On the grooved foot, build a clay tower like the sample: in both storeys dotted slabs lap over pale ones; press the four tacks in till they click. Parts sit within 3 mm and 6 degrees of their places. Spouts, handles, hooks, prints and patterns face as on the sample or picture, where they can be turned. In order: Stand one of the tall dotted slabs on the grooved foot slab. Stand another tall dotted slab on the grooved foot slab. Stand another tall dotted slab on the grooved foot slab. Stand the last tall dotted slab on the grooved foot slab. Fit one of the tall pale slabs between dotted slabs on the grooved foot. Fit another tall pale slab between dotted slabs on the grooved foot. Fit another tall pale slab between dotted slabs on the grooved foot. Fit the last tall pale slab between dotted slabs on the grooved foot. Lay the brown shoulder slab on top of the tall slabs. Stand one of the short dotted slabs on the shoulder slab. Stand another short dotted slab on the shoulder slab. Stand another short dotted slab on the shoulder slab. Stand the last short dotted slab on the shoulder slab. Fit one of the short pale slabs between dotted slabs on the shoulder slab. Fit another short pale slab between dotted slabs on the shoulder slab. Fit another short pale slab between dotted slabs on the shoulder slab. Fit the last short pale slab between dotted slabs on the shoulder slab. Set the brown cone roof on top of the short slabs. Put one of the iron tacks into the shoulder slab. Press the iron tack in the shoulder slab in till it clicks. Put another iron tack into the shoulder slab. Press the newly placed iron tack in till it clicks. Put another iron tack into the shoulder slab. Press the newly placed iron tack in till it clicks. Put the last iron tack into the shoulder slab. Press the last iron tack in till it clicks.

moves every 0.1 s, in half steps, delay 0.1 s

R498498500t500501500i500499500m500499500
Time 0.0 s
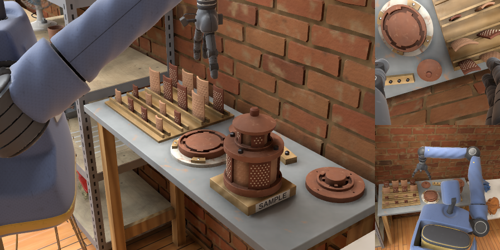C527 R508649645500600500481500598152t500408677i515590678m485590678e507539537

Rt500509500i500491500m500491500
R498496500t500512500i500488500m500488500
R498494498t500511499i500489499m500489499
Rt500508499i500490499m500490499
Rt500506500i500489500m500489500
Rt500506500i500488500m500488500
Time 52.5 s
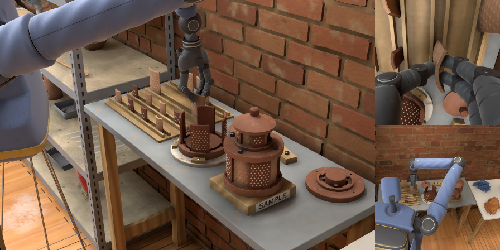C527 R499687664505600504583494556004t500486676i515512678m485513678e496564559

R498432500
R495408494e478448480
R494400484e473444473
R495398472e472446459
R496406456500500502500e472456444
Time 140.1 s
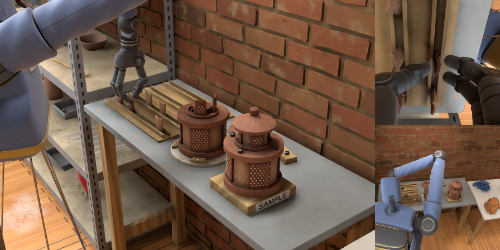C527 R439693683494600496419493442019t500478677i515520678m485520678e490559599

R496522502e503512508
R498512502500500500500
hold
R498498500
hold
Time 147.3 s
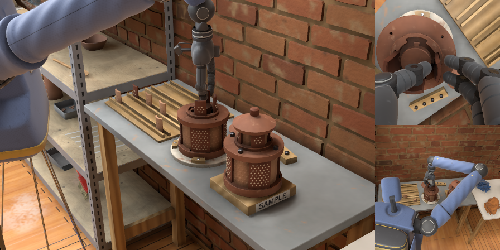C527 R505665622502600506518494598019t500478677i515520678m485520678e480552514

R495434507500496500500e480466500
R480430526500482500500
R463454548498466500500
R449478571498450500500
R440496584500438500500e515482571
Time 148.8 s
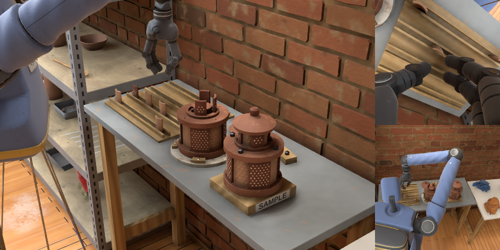C527 R469664674495600502409494541019t500478677i515520678m485520678e483538570

R436536587502438502500e489510610
R436538585502438500500
R436540585502438500500
R438542585502438500500
R442544580500442500500e468516608
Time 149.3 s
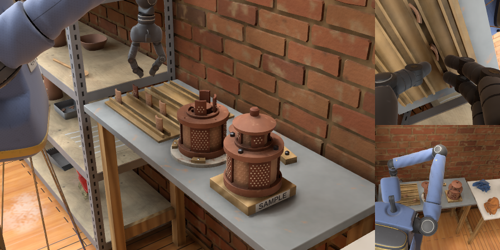C527 R453674697494600498401494485019t500478677i515520678m485520678e479540601

R447548574500446500500e464516602
R459544554502460500500e475520577
R471536535502474500500e489520549
R487522515502486500500e496514522
hold
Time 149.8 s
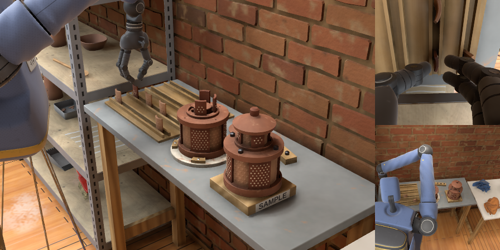C527 R441686714495600495417493445019t500478677i515520678m485520678e471544625

hold
hold
hold
hold
hold
hold
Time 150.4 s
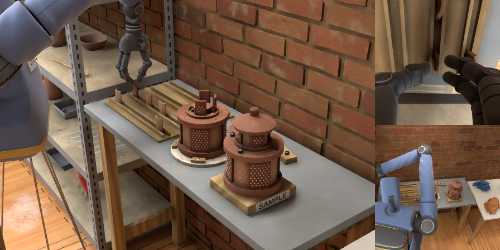C527 R441687714495600496418494443019t500478677i515520678m485520678e471545625

hold
R498512500500504500500
R498524500500506500500
R498532500
R496532500500502500500
R496530500
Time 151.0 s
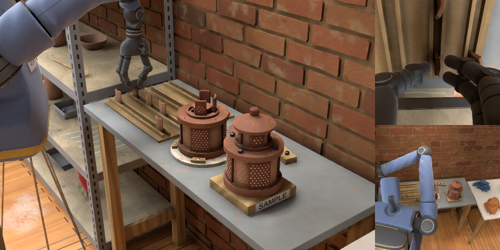C527 R441693714495600496416493446019t500478677i515520678m485520678e473548627

R498522500
R498512500
hold
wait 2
Rt500506500i500495500m500495500
hold
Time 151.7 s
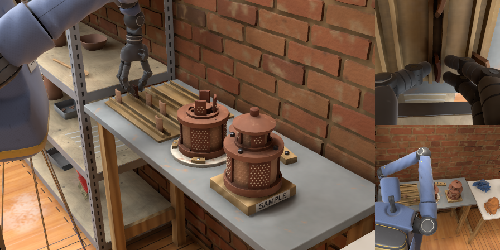C527 R441697714495600496416493446019t500478677i515520678m485520678e474552628

Rt500506500i500495500m500495500
Rt500506500i500495500m500494500
Rt500506500i500495500m500495500
Rt500506500i500495500m500494500
Rt500501500i500495500m500494500
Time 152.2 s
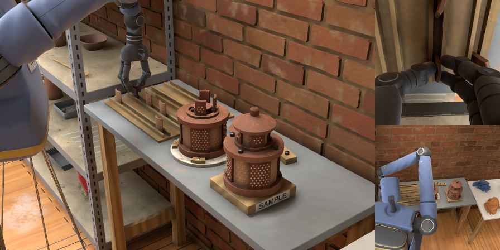C527 R441697714495600496416493446003t500487677i515513678m485513678e474552628

Rt500503498i500498499m500497499
Rt500508496i500495497m500495497
Rt500513494i500493496m500493496
Rt500513494i500492496m500492496
Rm500491496
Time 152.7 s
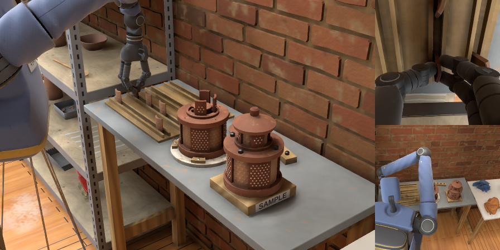C527 R441697714495600496416493446000t500489677i515511678m485511678e474552628

hold
hold
R500466498
R502432496e489456475
R506408483500504500500e490440455
R513404469502506500500e497442434
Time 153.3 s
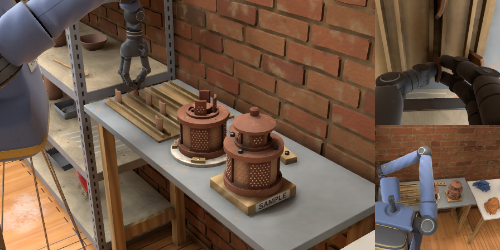C527 R442688714495600496416494446000t500489676i515511678m485511678e472544623

R527410447502510502500e509450413
R536422434500514504500
R541434424500518504500
R542442417502518502500
R544450415502518502500e517478384
